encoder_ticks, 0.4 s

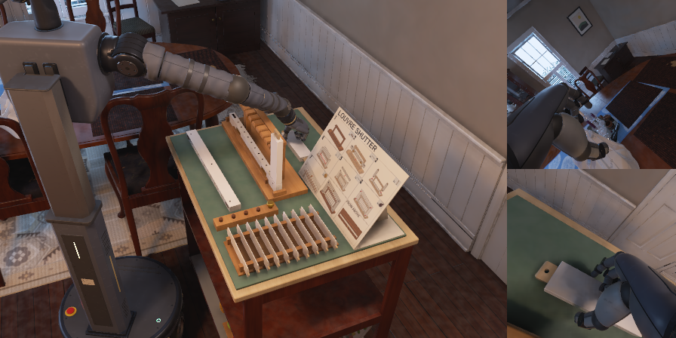R joints 20 67 -52 48 69 -24 56, 421 -711 36, 10 17 -98, 47 -88 -11, 43, tips 15 7 124, 15 87 125, 7 43 75, -10 40 66, -21 40 59. L joints 91 74 -72 131 53 -75 62, 518 284 493, 35 2 -94, -94 -5 -35, 43, tips 15 -7 124, 15 -86 125, 6 -43 74, -10 -40 66, -22 -39 59. Torso joints 901. Base. Camera -1218 -757 1191, 77 10 -63, 12 -99 -1
2271,2810,1459,2595,2837,1773,2685,43,15,7,124,15,87,125,7,43,75,-10,40,66,-21,40,59,3088,2889,1227,3538,2652,1191,2756,43,15,-7,124,15,-86,125,6,-43,74,-10,-40,66,-22,-39,59,901,0,0,2048

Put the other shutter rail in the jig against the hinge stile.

2273,2798,1459,2578,2840,1779,2674,44,16,6,124,15,87,125,7,43,75,-10,40,66,-21,40,59,3088,2889,1227,3539,2652,1190,2756,43,15,-7,124,15,-86,125,6,-43,74,-10,-40,66,-22,-39,59,901,0,0,2048
